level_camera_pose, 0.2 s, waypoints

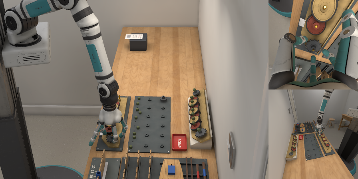R -143 1129 1462, 0 100 0, 82 0 -57, 63, tips 0 -39 147, 102 -33 137, 23 32 146, -23 32 146, -105 -34 136. Base. Camera 1173, -2 52 85, 100 4 0
R464782615500600500582500443063t500500500i500500500m500500500r500500500l500500500 B500500500

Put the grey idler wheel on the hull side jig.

R467775618500600500582500443061t500501500i510497492m501500500r501499500l493498494
